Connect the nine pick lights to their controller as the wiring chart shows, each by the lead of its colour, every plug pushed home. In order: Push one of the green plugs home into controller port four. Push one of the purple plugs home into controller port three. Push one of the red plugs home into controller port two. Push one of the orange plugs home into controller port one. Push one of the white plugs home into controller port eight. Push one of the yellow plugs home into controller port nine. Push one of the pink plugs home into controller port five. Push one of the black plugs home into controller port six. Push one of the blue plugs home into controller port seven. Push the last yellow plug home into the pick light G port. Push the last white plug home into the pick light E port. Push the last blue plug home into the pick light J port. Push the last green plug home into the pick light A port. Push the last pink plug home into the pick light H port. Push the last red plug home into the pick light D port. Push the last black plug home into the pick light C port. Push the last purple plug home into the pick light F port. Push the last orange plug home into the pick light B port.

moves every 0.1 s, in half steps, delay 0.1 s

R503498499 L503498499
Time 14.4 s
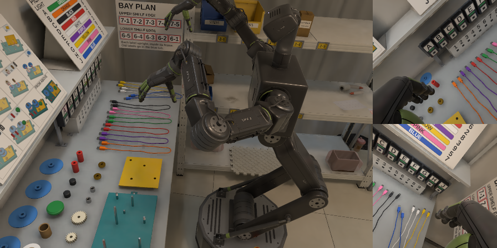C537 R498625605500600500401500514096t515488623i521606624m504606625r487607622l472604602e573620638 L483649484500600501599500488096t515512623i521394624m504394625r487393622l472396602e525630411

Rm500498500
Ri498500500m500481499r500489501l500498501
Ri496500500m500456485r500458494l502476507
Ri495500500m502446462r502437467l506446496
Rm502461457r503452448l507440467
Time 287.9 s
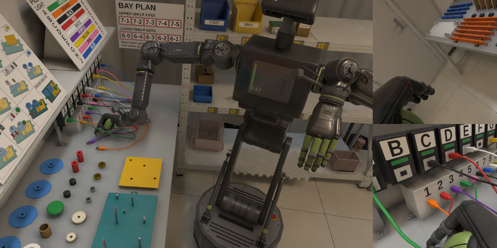C537 R412715510434568469450490586000t515541624i517551626m506544568r490541561l479540555e472638559 L589632398500600500543500590096t515512623i521394624m504394625r487393622l472396602e672612414

Rt505533483i508465479m500501498r500501498l500500498
R498502495500498500500t505534482i507466479m500500497r500500497e497500490
R491510484499494502500m500500497r500501497l500501498e492496476
R486512475497494501500m500500497r500501497l500501498e492500471
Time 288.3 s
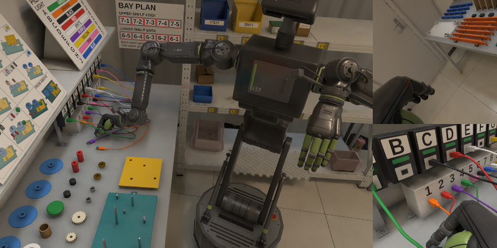C537 R412716509434568468449490585000t512542624i517549625m506544566r490541559l478540553e472638558 L589632398500600500543500590096t515512623i521394624m504394625r487393622l472396602e672612414

R484510474497496501500m500501498l500501498e494506472
R489506483t508528486i506471483r500500499l500500499
R497502492t506512494i502489494m500499504r500499502l500500501
Rt504492500i498508500m500499509r500498506l501498506
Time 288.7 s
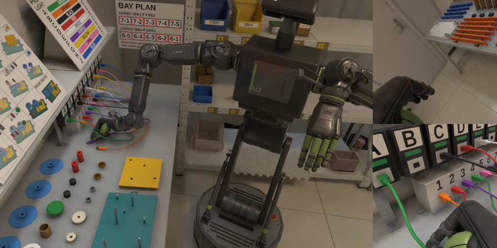C537 R409718505434567465447491584000t511543623i517549625m506545564r490542557l478541551e470639552 L589632397500600500543500590096t515512623i521394624m504394625r487393622l472396602e672612414

Rt503486501i497518502m500499509r500499505l500498504
Ri498513500m500500506l501499505
Rt500491501i499507500r500500502l500499504
Rt500497500l501499502
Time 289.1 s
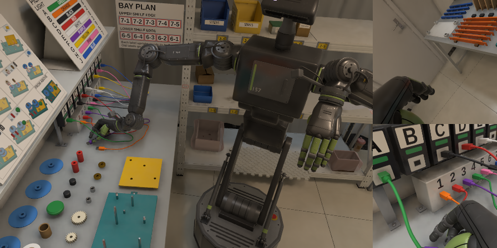C537 R409718504435567465446491584008t515531624i516564626m506543574r490541562l479539558e470639552 L589632397500600500543500590096t515512623i521394624m504394625r487393622l472396602e672612414

Ri499501500r500500502l500500501
R504504501r500500502
R502518501
R502520501r500500502
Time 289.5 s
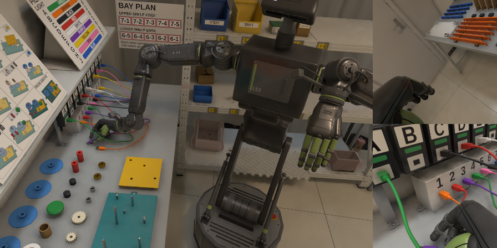C537 R409720504434567465446491584010t515529624i515564625m506543574r490541565l479539559e470639552 L589632398500600500543500590096t515512623i521394624m504394625r487393622l472396602e672612414

R502510501
hold
hold
Rt497499501
Rt496498501
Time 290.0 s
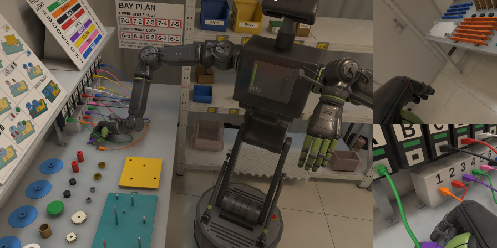C537 R409721504434567465446491584009t517530624i515564625m506543574r490541566l479539559e470641550 L589632397500600500543500590096t515512623i521394624m504394625r487393622l472396602e672612414

R501502503
hold
Rt497504500i501495500
Rt498505500
Rt498506500i501495500
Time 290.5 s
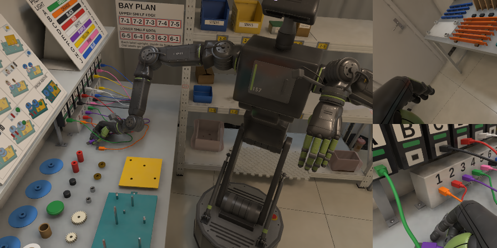C537 R409721504434567465446491584008t517530625i515563625m506543574r490541566l479539559e470641550 L589632397500600500543500590096t515512623i521394624m504394625r487393622l472396602e672612414

R501502503t497506499i500495500
Rt498506498i501494498
Rt499517494i503483494m500500497r500500497l500500498
Rt500526489i504475489l501500497
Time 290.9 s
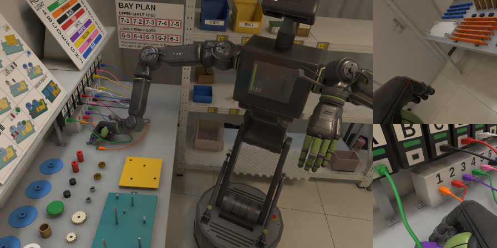C537 R409721504434567465446491584002t518534625i516560626m506543574r490541566l479539559e470641550 L589632397500600501543500590096t515512623i521394624m504394625r487393622l472396602e672612414

Rt500529488i504473488m500500497r500500497
Rt500528488m500500497r500500497l501501497
Rm500500497
R503500503m500500497r499500497l500500498
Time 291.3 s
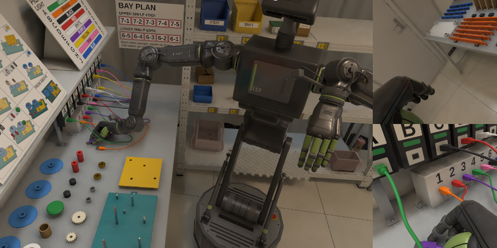C537 R409722504434567465446491584000t518536624i517558626m506543570r491541562l479539556e470641550 L589632397500600501543500590096t515512623i521394624m504394625r487393622l472396602e672612414

R509500510m500500497r499500497l500500498
R516498515
R521496519i504473487m500500497r500501497l500501498e499486504
R519494516e497484501
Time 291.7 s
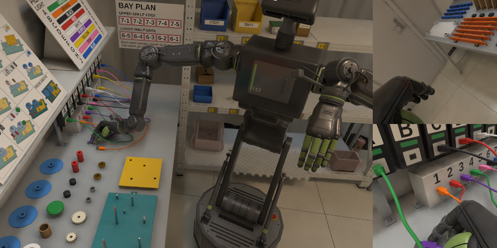C537 R410722506434567465446491584000t518536624i517558626m506544567r490540559l479540553e470640551 L589632397500600501543500590096t515512623i521394624m504394625r487393622l472396602e672612414

R512494509t500524490i504476489m500500497l500501498
R507496505t500517494i503484494m500501498r500501498
Rt499513496i502487496l500501499
Rm500501499r500502499
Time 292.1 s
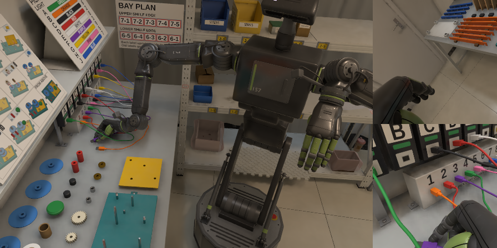C537 R412721508434567465446491584001t517536624i516559626m507544563r490541557l478541551e470638552 L589632398500600500543500590096t515512623i521394624m504394625r487393622l472396602e672612414

R505494504
R513480522502506501500t500514495
R523462541501512503500
R524448548499518502500
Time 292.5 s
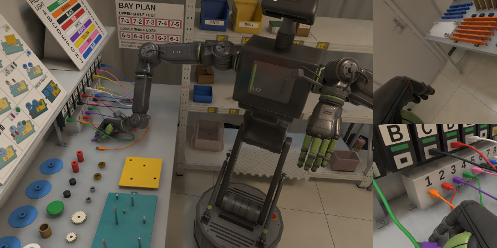C537 R413720510434567467448490585002t516535625i516559626m507545562r490543556l478542551e470637554 L589632397500600501543500590096t515512623i521394624m504394625r487393622l472396602e672612414

R522438547499522502500t500516495i503484494
R517430550499526502500t500518494i503482493
R512426556499528504500t501521493i504479492
R507428565499530504500t501524491i504477490
